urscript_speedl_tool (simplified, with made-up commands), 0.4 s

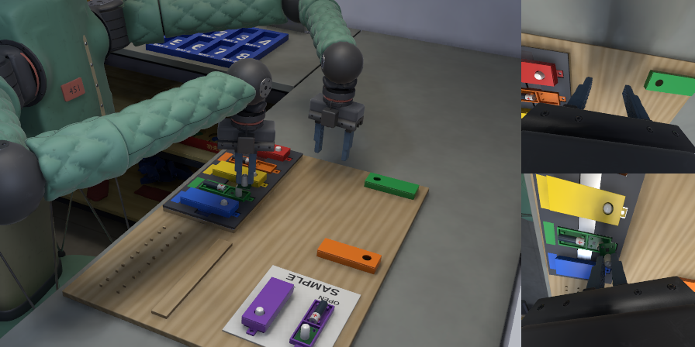R -4 677 1146, 0 100 0, 100 0 -1, 13. L 188 686 1291, -1 100 0, 87 1 -50, 55. Camera 1579, 2 50 86, 100 -4 0

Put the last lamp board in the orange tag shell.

right: speedl(in_tool([0.178, 0.075, -0.002, 0.01, 0.03, -1.78]), a=5)
right: rq_move(239)
left: speedl(in_tool([0.035, 0.169, 0.002, 0.01, -0.01, 1.76]), a=5)
left: rq_move(126)
